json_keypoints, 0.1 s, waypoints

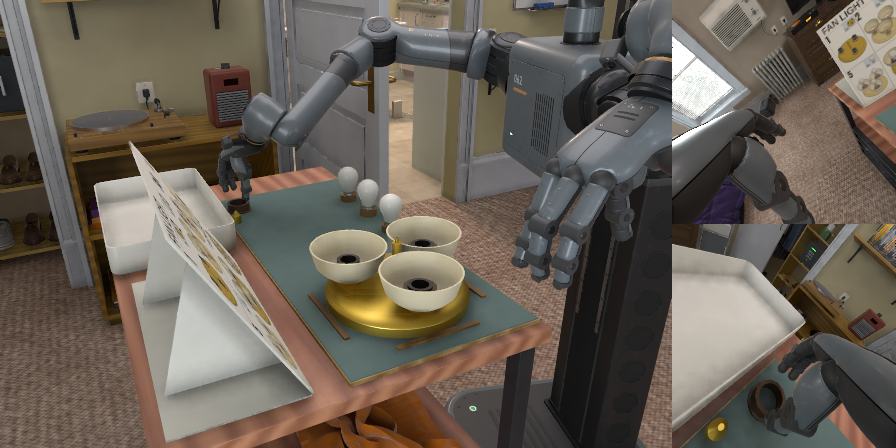R 707 -234 60, 3 -4 -100, 53 -84 5, 52, tips 16 12 123, 27 81 125, 6 81 124, -13 40 66. L 352 571 277, 0 0 -100, -94 -35 0, 96, tips 17 13 122, 29 -106 123, 6 -107 125, -18 -107 121. Camera 630 1012 518, -11 -90 -41, -99 13 -3
{"right": {"points": [703.8, -228.7, 179.4, 687.7, -203.0, 57.8, 726.4, -264.1, 61.3], "thumb": [16.2, 12.2, 123.4], "index": [26.6, 80.9, 124.9], "middle": [5.6, 81.2, 124.5], "ring": [-13.1, 40.2, 66.4]}, "left": {"points": [352.2, 571.6, 397.2, 297.5, 550.8, 277.5, 406.0, 591.7, 276.9], "thumb": [16.9, 12.7, 122.0], "index": [29.1, -106.0, 123.5], "middle": [5.6, -106.9, 124.6], "ring": [-18.0, -107.0, 121.0]}}

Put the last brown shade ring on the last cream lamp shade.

{"right": {"points": [703.5, -229.8, 178.8, 688.0, -203.7, 57.2, 727.2, -264.2, 60.7], "thumb": [16.4, 12.3, 123.4], "index": [26.3, 81.3, 124.6], "middle": [5.6, 81.0, 124.4], "ring": [-13.4, 40.8, 65.7]}, "left": {"points": [352.1, 571.3, 397.3, 297.2, 550.8, 277.6, 405.7, 591.8, 277.1]}}
